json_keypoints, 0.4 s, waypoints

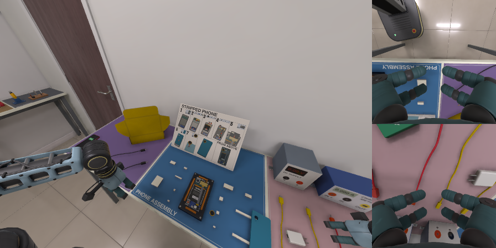R 385 -482 57, 18 6 -98, -14 99 3, 24, tips 18 -21 110, 19 19 110, -19 21 111, -19 -21 111. L 300 335 132, 0 0 -100, 19 98 0, 24, tips 18 20 109, 19 -20 109, -19 -20 109, -19 20 109. Base. Camera 136 22 647, 77 20 -61, 25 -97 0
{"right": {"points": [363.1, -488.6, 174.4, 388.0, -503.3, 55.9, 381.7, -459.8, 57.4], "thumb": [18.4, -20.7, 110.3], "index": [18.6, 19.5, 110.4], "middle": [-18.6, 20.6, 110.7], "ring": [-18.6, -20.6, 110.7]}, "left": {"points": [300.0, 335.6, 252.3, 304.7, 356.8, 132.2, 296.2, 314.0, 132.3], "thumb": [18.5, 20.1, 108.9], "index": [18.6, -19.8, 108.9], "middle": [-18.6, -20.0, 109.2], "ring": [-18.6, 20.0, 109.1]}, "base": [0.0, 0.0, 0.000]}

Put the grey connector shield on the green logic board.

{"right": {"points": [356.2, -595.3, 174.5, 359.9, -629.0, 56.0, 390.5, -582.1, 56.9], "thumb": [18.4, -26.2, 110.7], "index": [18.6, 25.8, 110.4], "middle": [-18.6, 26.8, 110.5], "ring": [-18.6, -26.8, 110.4]}, "left": {"points": [300.0, 335.1, 252.3, 304.6, 356.5, 132.3, 296.1, 313.7, 132.3], "thumb": [18.5, 20.9, 109.3], "index": [18.6, -19.7, 109.0], "middle": [-18.6, -19.9, 109.3], "ring": [-18.6, 19.9, 109.2]}, "base": [0.0, -0.1, 0.000]}
